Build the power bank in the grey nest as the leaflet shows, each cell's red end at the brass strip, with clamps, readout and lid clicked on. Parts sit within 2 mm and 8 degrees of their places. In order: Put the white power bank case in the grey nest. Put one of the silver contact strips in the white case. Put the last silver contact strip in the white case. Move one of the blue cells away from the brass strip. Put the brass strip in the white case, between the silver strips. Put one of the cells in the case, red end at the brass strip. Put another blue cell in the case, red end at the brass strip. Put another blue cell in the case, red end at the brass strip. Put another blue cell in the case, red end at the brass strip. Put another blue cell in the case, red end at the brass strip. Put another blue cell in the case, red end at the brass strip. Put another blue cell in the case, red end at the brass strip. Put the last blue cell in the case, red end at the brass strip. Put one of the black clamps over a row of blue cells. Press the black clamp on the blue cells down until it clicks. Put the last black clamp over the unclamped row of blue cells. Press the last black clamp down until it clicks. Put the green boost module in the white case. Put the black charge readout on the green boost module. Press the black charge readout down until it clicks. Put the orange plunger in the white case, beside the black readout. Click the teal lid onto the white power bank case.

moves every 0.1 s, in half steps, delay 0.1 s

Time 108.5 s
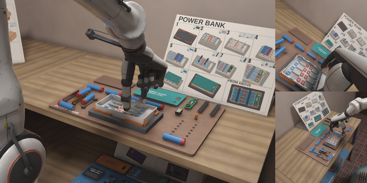C526 R507614470495600494549508587057t521512677i521617678m509563594r486559584l469558576e446501367

hold
R501500497
hold
hold
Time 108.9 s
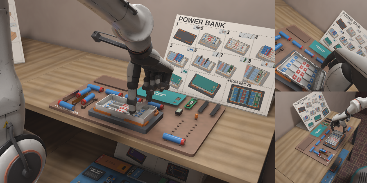C526 R509614469496600493549508587057t521512677i521617678m509563594r486559584l469558576e446501367

R500504500500502500500
R502508499
R501512497
R499512498
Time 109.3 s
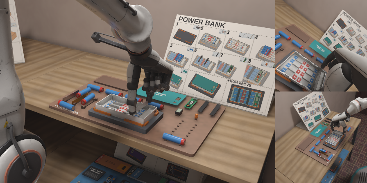C526 R509616469496600493550508586057t521512677i521617678m509563594r486559584l469558576e446501368

R501508502
R501504504
R501504502504500499500
R499504498509500495500
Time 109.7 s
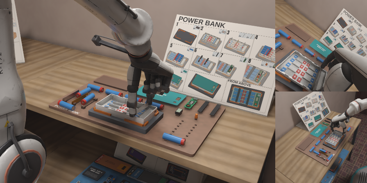C526 R509617470496600494550508586057t521511677i521616678m509563594r486559584l469558576e447501368

R498504494509500495500
R498504494507500495500t500505500i501498500
Rt500501500i500499500
Rt500499500i500499500
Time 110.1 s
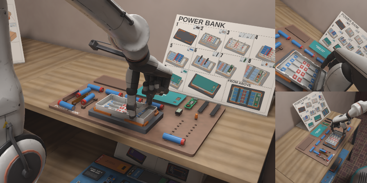C526 R509618469500600499550501586058t521511677i521617678m509563594r486559584l469558576e445501366

Rt500498500i500501500
Rt500497500
Rt500497500i500502500
Rt500495500i500507500m500500502r500500501l500500501
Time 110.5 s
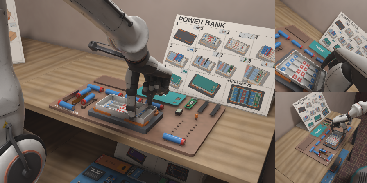C526 R509618469500600499550501586061t521508676i521618678m509563594r486559584l469558576e445501366

Rt500498500i500509500m500499506r500498504l500499502
Rt500501500i500506500m500499508r500497505
Ri500501500m500499507r500498505l500500502
Rm500500505l500500502
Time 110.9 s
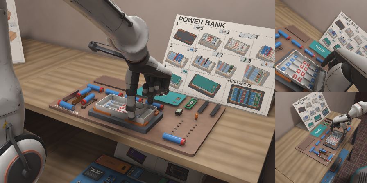C526 R509618469500600499550501586067t521506676i521626678m509562601r486556589l469557578e445501366

Rr500500503l500500502
Rr500500503l500500502
Rm500500501l501500502
Rr500501502l501500502
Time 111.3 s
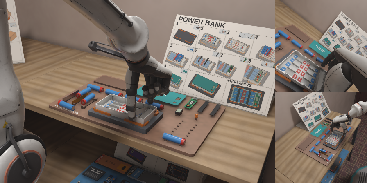C526 R509618469500600499550501586065t521507676i521625678m509562605r486556593l469557582e445501366

R500498500l500500502
R500490500l500499502
R500482500t500503500i500497500l501499502
R499476498t500509500i500491500
R499476498500504500500t500512500i500488500
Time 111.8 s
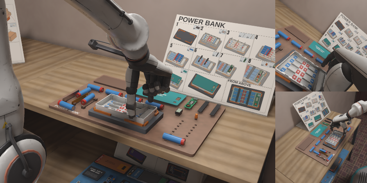C526 R509616469500600499550501586063t521509677i521624678m509562605r486557594l470556584e444501365

R500484500498508501500t500512500i500488500
R500494500498514501500t500511500i500488500
R499500498496522501500t500509500i500488500
R497500499496528501500t500509500i500488500
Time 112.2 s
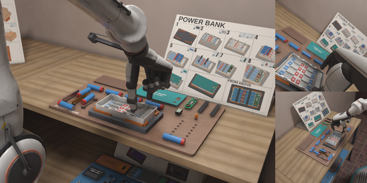C526 R509613469499600498557502582040t521524677i521608678m509562605r486557594l470556584e444501364

R498498501494534500500t500509500i500488500
R499500498493536498500t500510500i500488500
R500498500492542496500t500510500i501488500
R500500500490548497500t500511500i501489500
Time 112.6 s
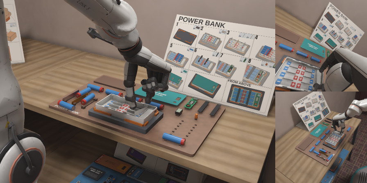C526 R509613469498600494577505564021t521535677i521593678m509562605r486557594l470556584e445501366

R498500501490552495500t500511500i500494500
R497500499489554493500t500500499
R497500499489554493500t501503499i501494499m500500498r500500497l500500498
R499500498488552496500t500502500i500499500m500501500r500500499l500500501
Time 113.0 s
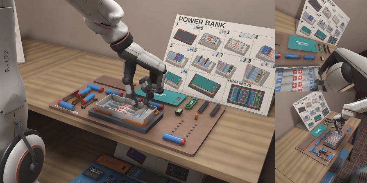C526 R508613468498599489596505529008t521544676i522585678m509562605r486557594l470556584e448502375

R499502498487552494500t500503501m500500501l500500501
R497502499487552494500t500503500m500500501
R497502499487552494500t500501500i500498500
R499502498488552491500t500504499i501495499m500500496r500500497l500500497
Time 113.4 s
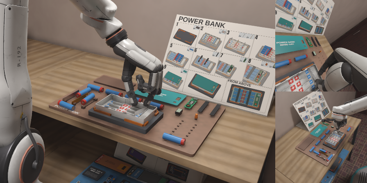C526 R508613468497598483599501489004t522547676i522583678m509562606r486557593l470556585e451505389

R497504497488548491500t500501500i500499500m500500499r499500500l500499500
R497504497489542493500t500501500i500503500m500500501l500500501
R499504496490534495500r500500502
R499504498492528496500
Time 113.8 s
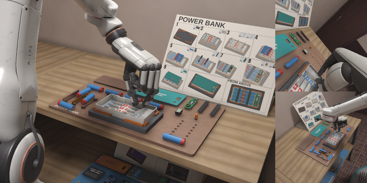C526 R508613467497597477590492457002t522549676i523582678m509562605r486557593l469555585e454510402

R499504498495520498500
R499502496496512499500
R499502496497506499500
hold
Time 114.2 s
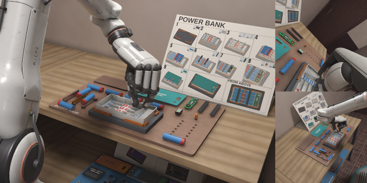C526 R508614467496597474583489445003t522549676i523584678m509562605r486557594l469556585e456512407

hold
hold
hold
R499504498
R499508498
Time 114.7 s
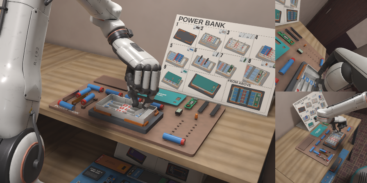C526 R508614467496596474583488445003t522549676i523584678m509562605r486557594l469556585e456512407

R499514498
R499516498
R499514498
R501510497501500502500
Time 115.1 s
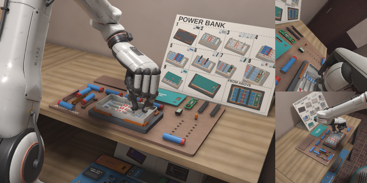C526 R508618467496596474583488445003t522549676i523584678m509562605r486557594l469556585e456513408

hold
R499500498
hold
Rt500504500i500496500
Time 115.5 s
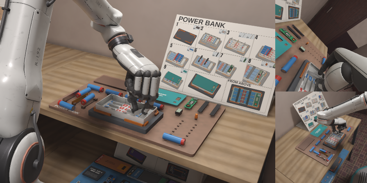C526 R508619467496596474583489445003t522549676i523584678m509562605r486557594l469556585e456513408

hold
Rt499504500i500495500
Rt499504500i500495500
Ri501495500
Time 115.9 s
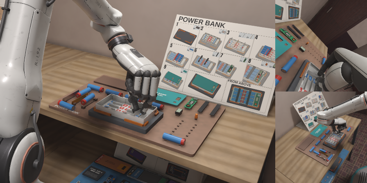C526 R508619467496596474583489445000t521553676i523578678m509562605r486557594l469556585e456513408

Rt500504500i500495500
Rt500504500i500497500
Rt501500500
Rt501503499i501494498m500500498r500500498l501500498
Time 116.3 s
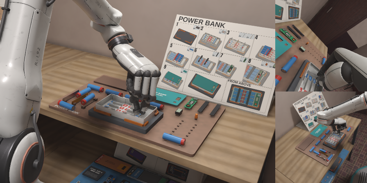C526 R508618467496596474583489445000t521556677i523576679m509562605r486557594l469556585e456513408

Rm500499495r500500496l501500496
Rt500506498i501494498r500500496
Rm500500495r500500496l501500496
Rm500500495r500500496l501501496
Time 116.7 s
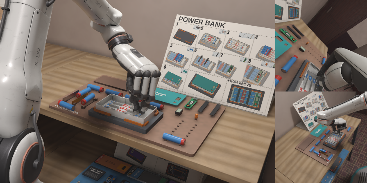C526 R508619467496596474583489445000t521556676i523574678m509561600r486557589l470556581e456513408

Rr500501496
Rm500501496l500501497
R501498497r499502498
R501494497
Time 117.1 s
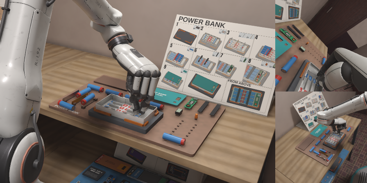C526 R508619467496596474583489445000t521556676i523574678m509563595r486558585l470557577e456513408

R501490497
R499486498
R499484498504500499500
R499484496509500495500
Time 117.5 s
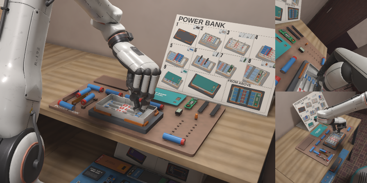C526 R508616467496597475583489445000t521556676i523574678m509563594r486559584l470557576e456512407

R499486492513500493500
R499488492517500494500
R499492492517502494500
R498494494513502495500
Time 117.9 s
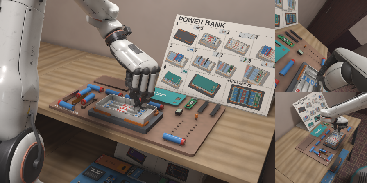C526 R508614467501599486582491444000t521556676i523574678m509563594r486559584l470557576e454509400

R499496496508500497500
hold
hold
hold
